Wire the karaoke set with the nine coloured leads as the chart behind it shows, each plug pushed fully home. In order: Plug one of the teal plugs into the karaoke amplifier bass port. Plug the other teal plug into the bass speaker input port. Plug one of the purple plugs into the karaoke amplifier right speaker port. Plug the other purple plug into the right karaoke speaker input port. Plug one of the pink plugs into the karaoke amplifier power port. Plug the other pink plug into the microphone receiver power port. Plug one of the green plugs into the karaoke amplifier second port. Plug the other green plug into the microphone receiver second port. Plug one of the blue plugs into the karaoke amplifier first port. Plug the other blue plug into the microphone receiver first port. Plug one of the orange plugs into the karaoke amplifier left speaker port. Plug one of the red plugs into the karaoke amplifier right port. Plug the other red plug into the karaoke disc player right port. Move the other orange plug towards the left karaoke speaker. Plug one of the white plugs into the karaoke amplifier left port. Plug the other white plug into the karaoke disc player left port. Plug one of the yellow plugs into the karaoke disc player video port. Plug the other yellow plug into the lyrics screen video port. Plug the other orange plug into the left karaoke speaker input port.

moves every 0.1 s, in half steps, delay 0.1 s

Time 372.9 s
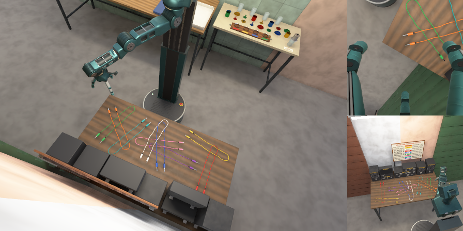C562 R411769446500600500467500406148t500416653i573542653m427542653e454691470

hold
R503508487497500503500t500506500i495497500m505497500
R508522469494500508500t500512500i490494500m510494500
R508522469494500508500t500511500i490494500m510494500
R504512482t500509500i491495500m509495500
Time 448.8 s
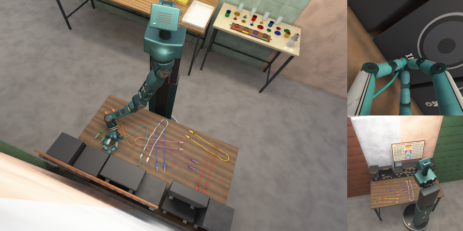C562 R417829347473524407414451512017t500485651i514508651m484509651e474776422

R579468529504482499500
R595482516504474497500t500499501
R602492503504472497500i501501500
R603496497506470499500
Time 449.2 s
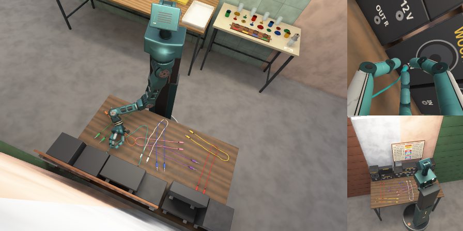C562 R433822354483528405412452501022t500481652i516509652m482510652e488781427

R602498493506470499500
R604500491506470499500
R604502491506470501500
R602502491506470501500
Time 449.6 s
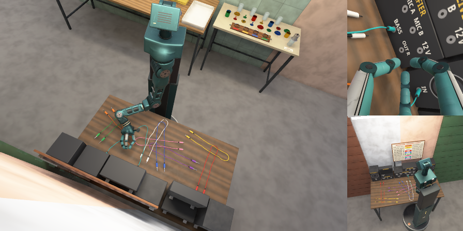C562 R456822352504532405414453480023t500480652i517510652m483510652e498783429

R602502489506468501500
R601504487506468501500
R599504486508470501500
R601506487508470501500
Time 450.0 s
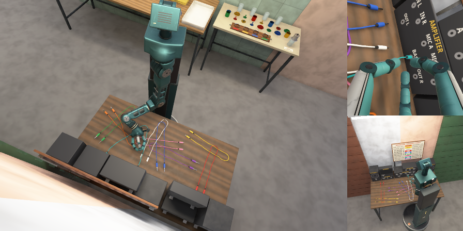C562 R478823350525537410422453459023t500480652i517510652m483510652e504783432

R601506487506470501500
R601506485506470501500
R601506483505468503500
R601506483505468503500
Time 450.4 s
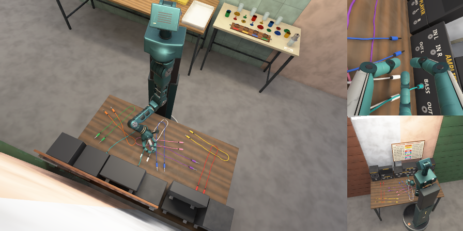C562 R504824347545543422435455438023t500480652i517510652m483510652e507783433

R601508483507470503500
R601508483507470503500
R601508483505470503500
R600510481505470503500
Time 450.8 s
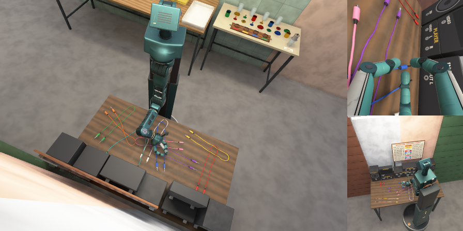C562 R524826345558548434450456425023t500480652i517510652m483510652e506783431

R600512481505470505500
R600512481505470505500
R598514482505470505500
R586514483503474504500
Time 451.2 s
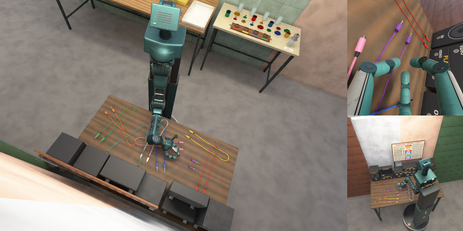C562 R546829342569552450470458415023t500480652i517510652m483510652e506782421

R573516485503478504500
R553516488503484504500
R535516493502488502500
R516510496
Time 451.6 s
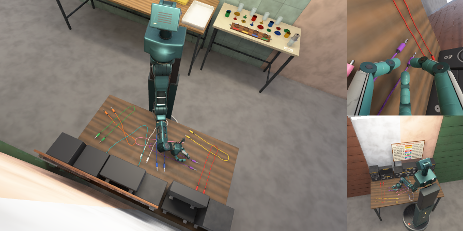C562 R564833339575556464487459410023t500480652i517510652m483510652e510779407

hold
hold
hold
R516502500501500506500
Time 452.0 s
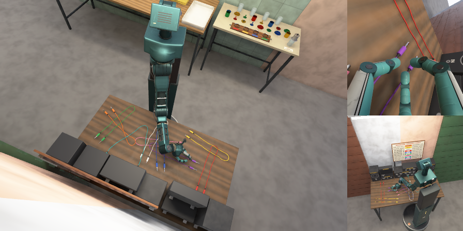C562 R565834339575556465488459410023t500480652i517510652m483510652e510779406

R534506497504498512500
R540506494506496513500
R537506493506498513500
R531512491
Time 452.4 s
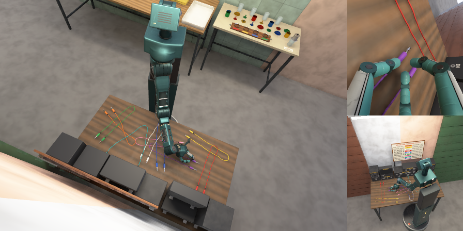C562 R571835338571562468493461408023t500480652i517510652m483510652e513778404

R525518492
R516522496
R506520497
R502516500
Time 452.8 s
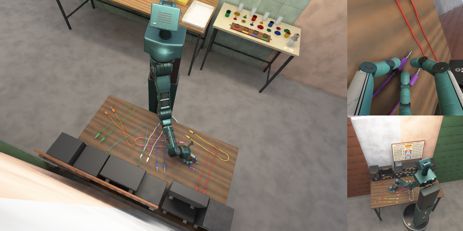C562 R576839337570564468494462408023t500480652i517510652m483510652e516776399

R500510500
R500506500500500502500
hold
Rt500498501
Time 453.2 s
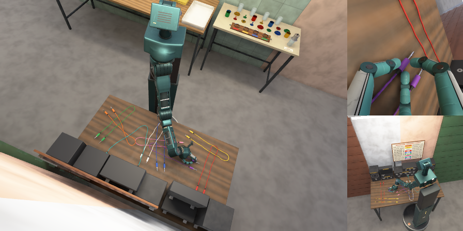C562 R576840337570564468494461408022t500482652i517510652m483510652e517775398

Rt500501501i498499500m502499500
Rt500503500i494496500m504498500
Rt500504500i497498500
Rt500504500i496498500m504498500
Rt500498500i496498500m499500500
